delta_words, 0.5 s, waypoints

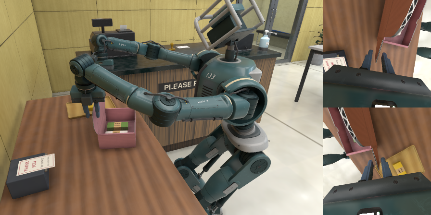R -285 419 1048, 2 98 -20, -100 0 -10, 23. L -255 421 746, -2 98 21, 99 0 10, 26. Base. Camera 615, 1 46 89, 100 -2 0

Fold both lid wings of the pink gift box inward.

R down 16 near 3 tipaway 0 close 6 L down 15 away 3 tipaway 0 close 7 B500500500
